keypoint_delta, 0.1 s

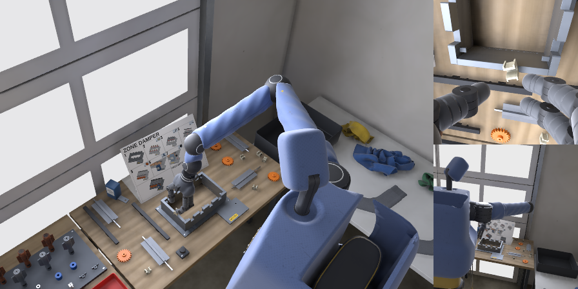R -95 1587 1143, -26 96 -6, 69 14 -71, 36, tips 0 -30 176, 15 28 178, -15 29 178. Base. Camera 1736, 4 72 69, 100 -5 0

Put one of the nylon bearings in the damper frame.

R478499495526511503548503514i500500500m500501500
